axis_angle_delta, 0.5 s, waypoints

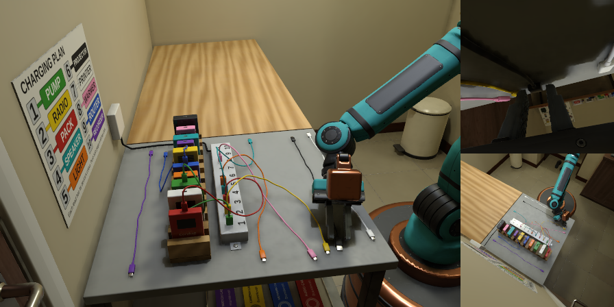R 500 223 819, 18 79 -59, -98 22 0, 24. Base. Camera 774 774 1399, -6 -85 -53, -99 10 -4

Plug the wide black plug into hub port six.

position: 0.0 0.1 -0.5; gripper: 0.0
base: 0.0 0.0 0.0
